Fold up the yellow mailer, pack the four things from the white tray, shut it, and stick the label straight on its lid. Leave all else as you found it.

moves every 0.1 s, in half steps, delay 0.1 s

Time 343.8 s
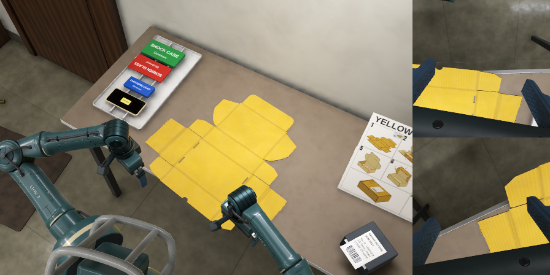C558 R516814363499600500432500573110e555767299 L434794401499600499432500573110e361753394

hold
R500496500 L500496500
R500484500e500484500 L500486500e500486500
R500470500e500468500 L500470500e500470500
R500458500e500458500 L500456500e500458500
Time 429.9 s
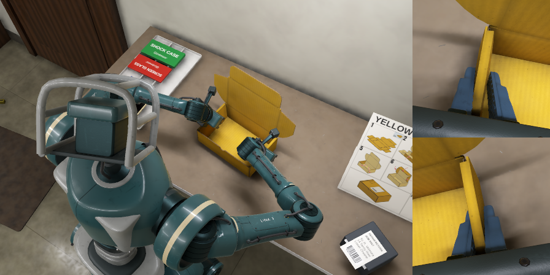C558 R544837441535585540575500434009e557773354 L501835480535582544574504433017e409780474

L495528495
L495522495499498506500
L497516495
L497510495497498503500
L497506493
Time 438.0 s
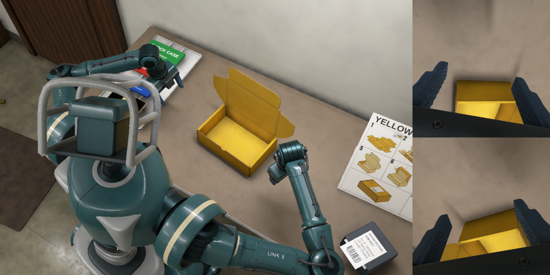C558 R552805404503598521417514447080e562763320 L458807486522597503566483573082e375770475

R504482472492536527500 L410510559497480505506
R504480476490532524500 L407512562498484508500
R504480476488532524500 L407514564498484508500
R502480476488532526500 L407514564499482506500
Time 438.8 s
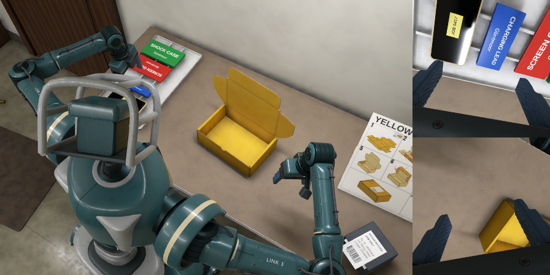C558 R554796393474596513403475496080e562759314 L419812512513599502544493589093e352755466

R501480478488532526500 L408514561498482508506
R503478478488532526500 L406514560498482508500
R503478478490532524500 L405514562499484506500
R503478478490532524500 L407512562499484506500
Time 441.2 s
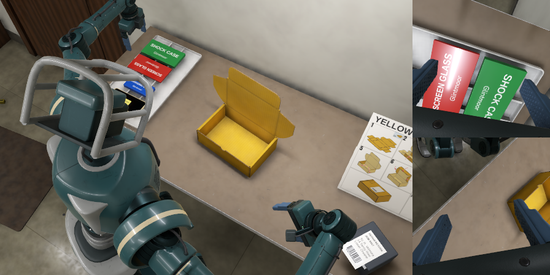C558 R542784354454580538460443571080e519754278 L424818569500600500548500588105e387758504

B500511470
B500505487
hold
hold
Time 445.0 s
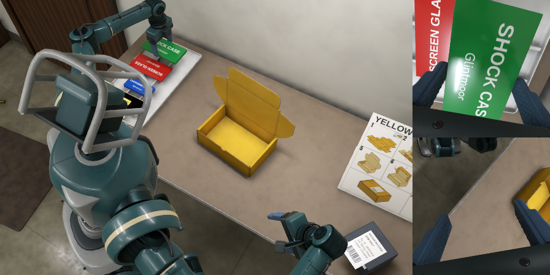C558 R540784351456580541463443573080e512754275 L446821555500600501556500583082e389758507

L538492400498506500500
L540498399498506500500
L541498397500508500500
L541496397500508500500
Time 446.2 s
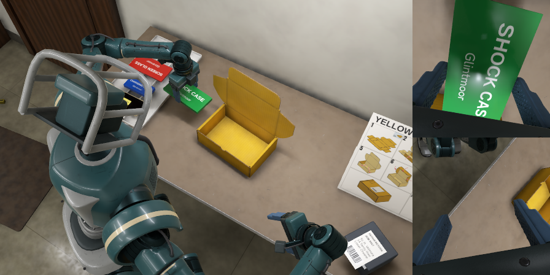C558 R540784351456580541463443573080e512754276 L473817493500600500566500575082e400768506

L582500429
L582500429e600522476
L584500429e598506476
L584500429e597496473
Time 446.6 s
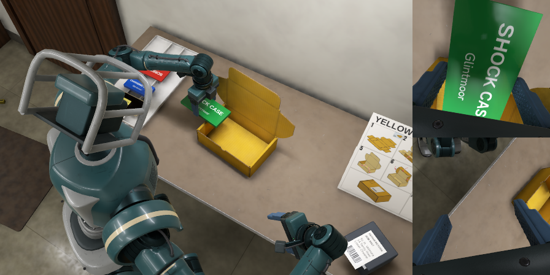C558 R540784351456580541463443573080e512754276 L493817476500600500566500575082e426777500

L582500429e594492469
L580502432e587496461
L572508437e576502456
L557522450
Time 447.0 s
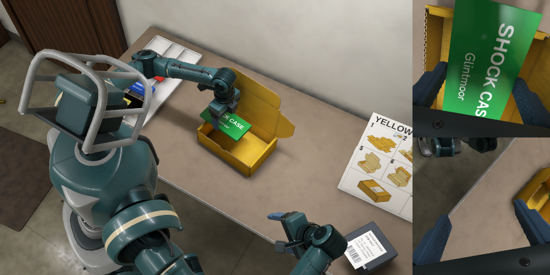C558 R540784351456580541463443573080e512754275 L508817463500600500566500575082e441776495

L541538464
L523554481
L510568492
L502570499
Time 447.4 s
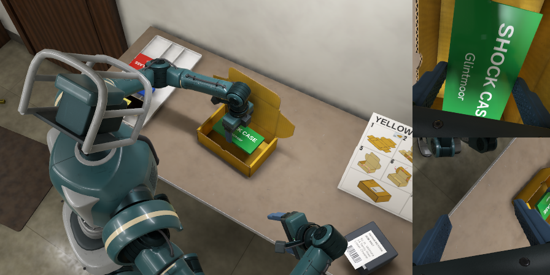C558 R540784351456580541463443573080e512754275 L518827455500600500566500575082e450780487

L500566500
L498552501
L500538502
L500524500
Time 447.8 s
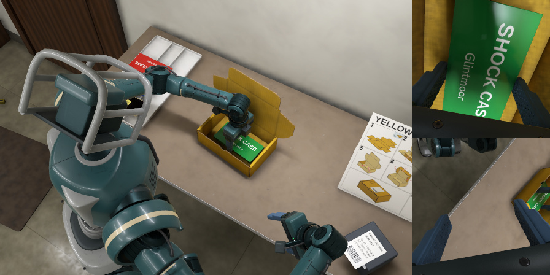C558 R540784351456580541463443573080e512754275 L518838455500600500566500575082e449784485

L500514500
hold
hold
L500512500500500500513
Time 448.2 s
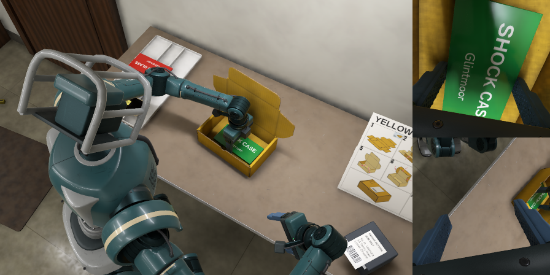C558 R539784350456580541463443573080e512754275 L518841455500600500566500575082e448785484

hold
L500510500
hold
L500494500
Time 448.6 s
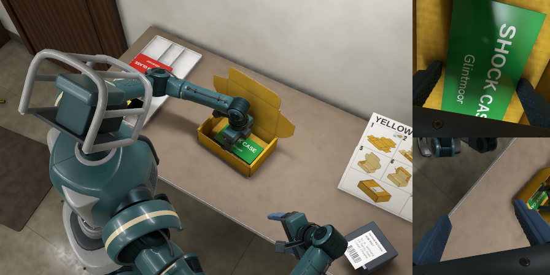C558 R540784351456580541464443573080e512754275 L518842455500600500566500575095e448785484

L500474500
L500448500
L498424501
L495412505
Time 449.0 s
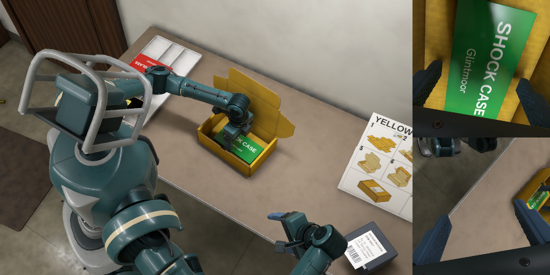C558 R540784351456580541464443573080e512754275 L518835455500600500567500575095e449784485

L482418516
L465436527
L444462546
L431482560
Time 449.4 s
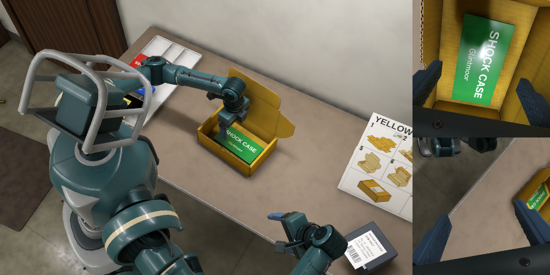C558 R540784351456580541464443573080e512754275 L512819459501600500566499575095e447778490

L420494568
L418496569e407478548
L418498571
L418498571
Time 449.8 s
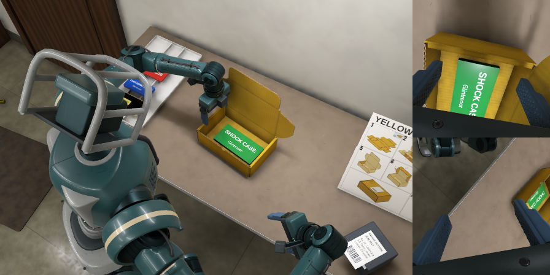C558 R540784351456580541464442573080e512754275 L493817475500600500566500575095e424774503

L418498571
L420498572
L421498574500498500500
L423500576500494500500
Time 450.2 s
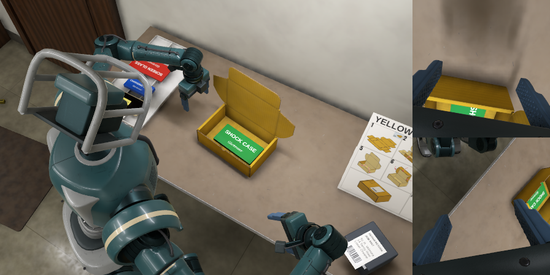C558 R540784351456580541464443573080e512754275 L478817488500600500566500575095e408768507

L426500579502494500500
L428500580502494500504
L428500580500494500500
L425502581500494500500
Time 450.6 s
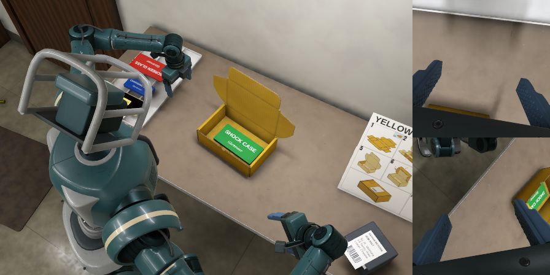C558 R540784351456580541464443573080e512754275 L460817507500600500562500578099e385753507

L427502582500492500500
L428502580500492500500
L428500580500494500500
L425500581502494500506
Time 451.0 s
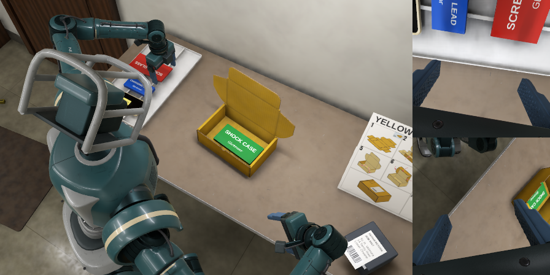C558 R540784351456580541464443573080e512754275 L447818522500600500559500581099e377744505

L427502582502494500500
L428502580500494500500
L431502576500494500500
L436500571500494500500
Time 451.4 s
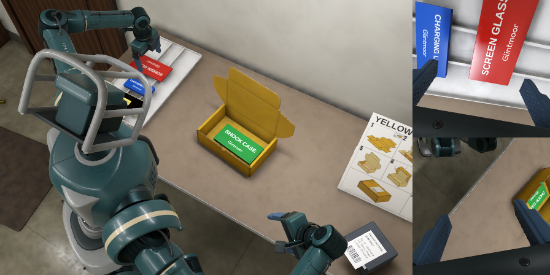C558 R540784351456580541464443573080e512754275 L429818541500600500555500584105e371735502

L448500556500494500500
L464500539
L481502520
hold
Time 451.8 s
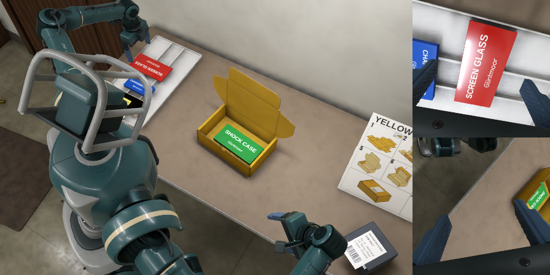C558 R540784351456580541464443573080e512754275 L421818550500600500552500585105e371735501

L500500500
hold
hold
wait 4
L514526495500500500493
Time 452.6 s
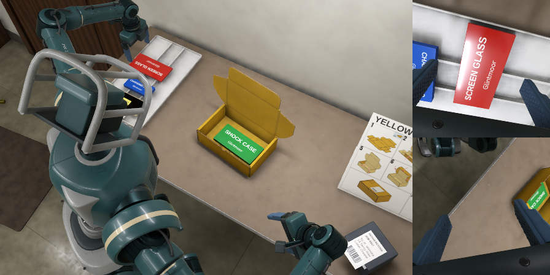C558 R540784351456580541463443573080e512754275 L421818550500600500552500585105e371735501

L529556490502500500485
L536574488502502500500
L533572489500502500500
L522556493500502500500
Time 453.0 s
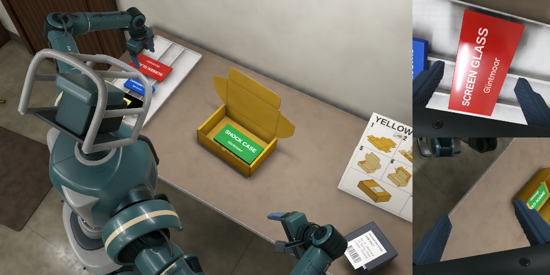C558 R540784351456580541463443573080e512754275 L428831548500600500553500585090e376743504

L509538496
L502524499
L500516500
L500508500
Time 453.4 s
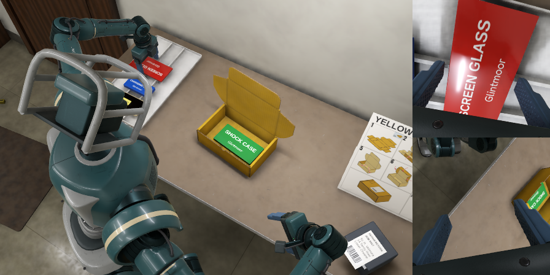C558 R540784351456580541463443573080e512754275 L429837547500600500554500584090e378747505

hold
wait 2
L500500500500500500460
L500500500500500500460
L500500500500500500460
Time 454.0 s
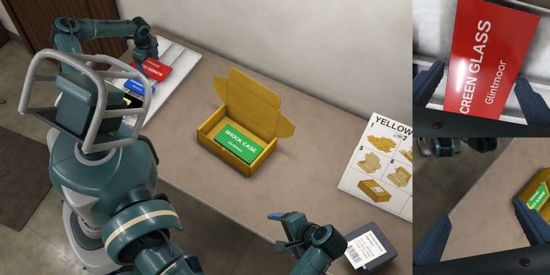C558 R540784351456580541463443573080e512754275 L429838547500600500554500584086e378747505

L500500500500500500460
L500500500500500500490
L500500500500500500490
L500500500500500500490
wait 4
L500488500
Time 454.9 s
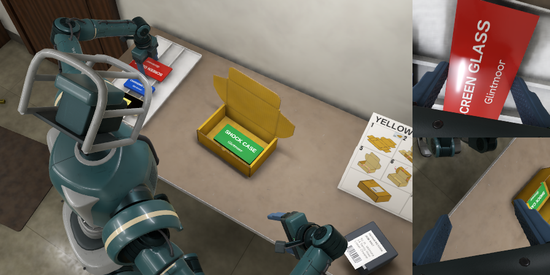C558 R540784351456580541463443573080e512754275 L429838547500600500554500584080e378747505

L500474500
L503458497
L509448490
L519442480500502500500
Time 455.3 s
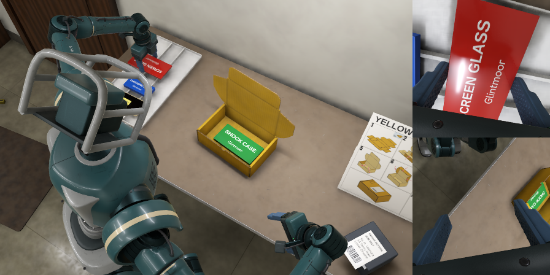C558 R540784351456580541463443573080e512754275 L429832547500600501554499584080e376744504

L530442468500506500500
L547450456500508500500
L559464448498510501500
L573482443498514501500
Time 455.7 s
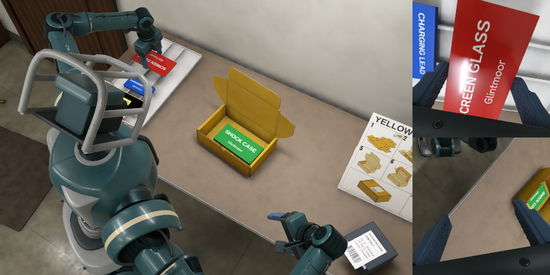C558 R540784350456580541463443573080e512754275 L439820538500600500558500581080e376742504

L581492443500516500500
L584496442500518500500
L584498442500518500500e552546514
L579498445500516500500e555544511
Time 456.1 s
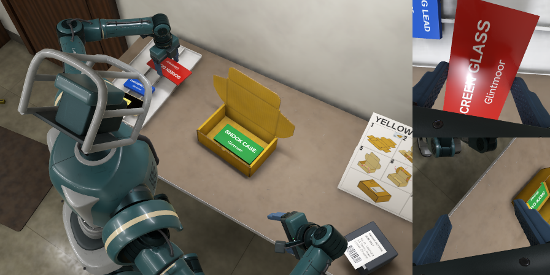C558 R540784351456580541463443573080e512754275 L454818527500600500567500574080e381750506

L573498449500514500500e553538508
L555500459498512500500e546534505
L539498472499508498500
L520500486500504500500
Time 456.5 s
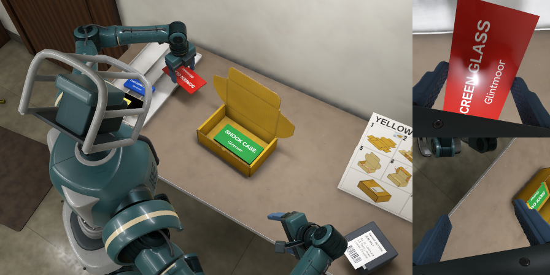C558 R540784351456580541464443573080e512754275 L468818518500600500574500567080e393758508

L507500496500502500500
hold
L500500500
B500499501
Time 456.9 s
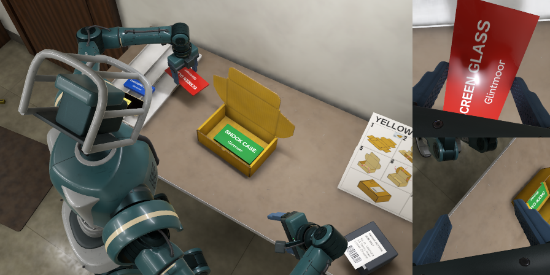C558 R540784351456580541463443573080e512754276 L470818516500600500575500566080e395760508

B500496509
B499491524
B499485541
B499479555
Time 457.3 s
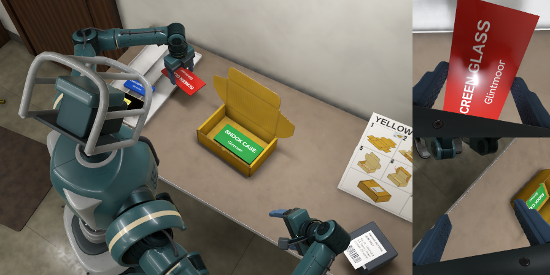C558 R542784354454580539460443572080e516754277 L464818516500600500572500570080e392760506

B499475564
B499474569
B499474568
B499476563
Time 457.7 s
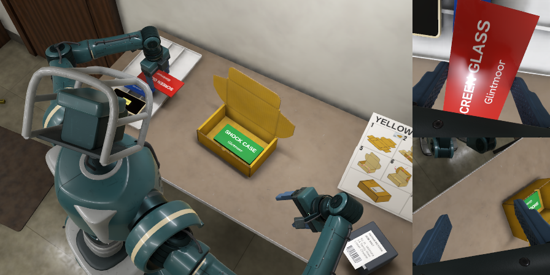C558 R549784369447580528446443561080e542754290 L439818511500600500555500583080e369760484

B499480553
B499485539
B500492522
hold
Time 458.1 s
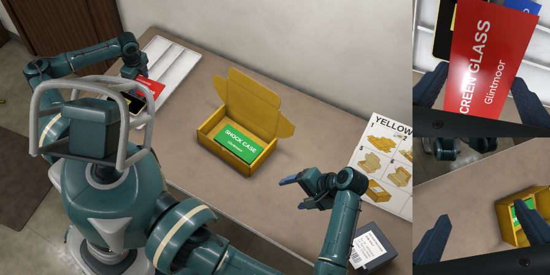C558 R552784378444580522439443555080e553754298 L426818506500600500545500589080e360760472

hold
hold
hold
hold
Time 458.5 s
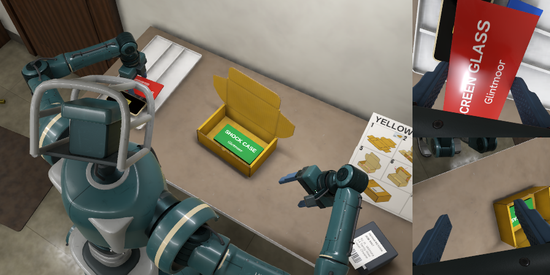C558 R552784379444580522439443554080e554754299 L425818507500600500545500590080e359760471

hold
L524500493500504500500
L552498488500510500500
L578498481500514500500
L593498479500516500500
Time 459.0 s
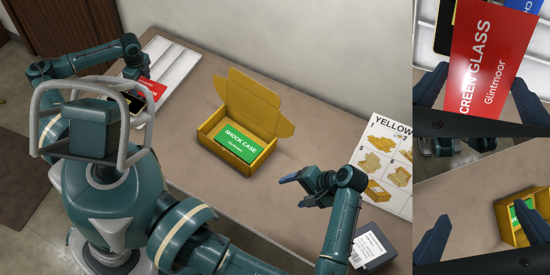C558 R552784379444580521439443554080e554754299 L432818505500600500549500587080e366764474

L604498477500518500500
L606498476500518500500
L607498472500518500500
L604498467500516500500
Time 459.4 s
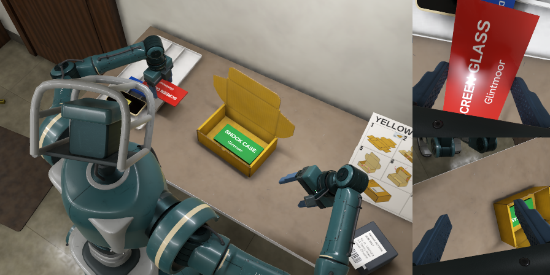C558 R552784379444580521439443554080e554754299 L451817501500600500558500581080e380769477

L600498460500512498500
L594498450500508498500
L590498439
L586500432500502500500
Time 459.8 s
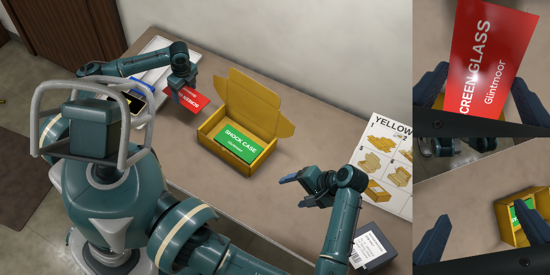C558 R552784379444580521439443554080e554754299 L473817492500600500566500575080e399772478

L584502429
L585500427
L585500427
L582500429e583498472
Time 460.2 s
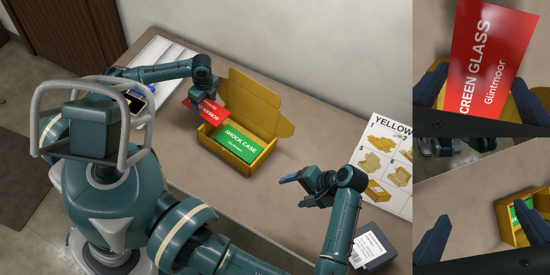C558 R552784379444580521439443554080e554754299 L493817476500600500566500575080e421775473

L582500429e582494468
L582502431e581494461
L570512438e568496463
L557522452e554502463
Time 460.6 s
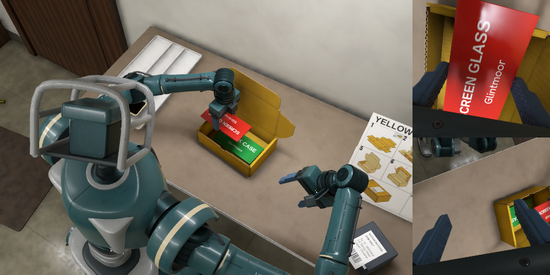C558 R552784379444580521439443554080e554754299 L509817463500600501566500575080e434774468

L536542469498500500500e534512469
L521558482
L508566494
L502564499
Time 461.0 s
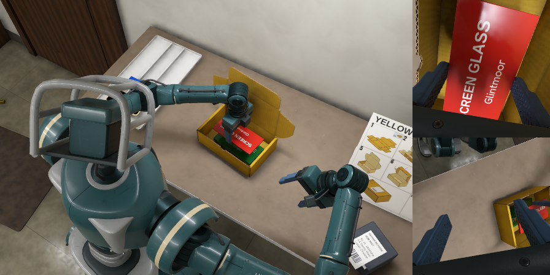C558 R552784379444580521439443554080e554754299 L518827455500600500566500575080e443777460

L500554500
L500540500
L500524500
L500514500
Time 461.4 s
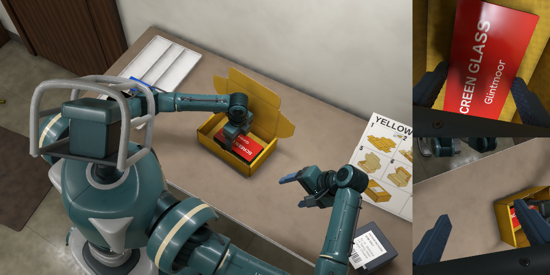C558 R552784379444580521439443554080e554754299 L518837455500600500566500575080e442780458

hold
hold
hold
L498506500500500502513
hold
